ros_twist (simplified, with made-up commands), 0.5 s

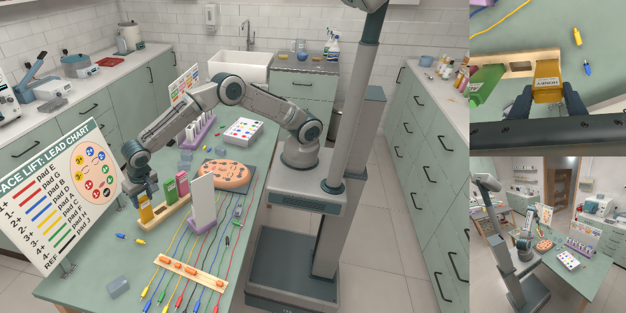R 574 414 129, 16 -8 -98, 41 91 0, 45. Base. Camera 61 1022 831, 22 -78 -58, -96 -27 -1

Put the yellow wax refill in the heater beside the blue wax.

twist: {linear: {x: -0.001, y: -0.003, z: 0.050}, angular: {x: 0.00, y: 0.00, z: 0.00}}
gripper: {position: 0.035}
cmd_vel: {linear: {x: 0.000, y: 0.000}, angular: {z: 0.000}}
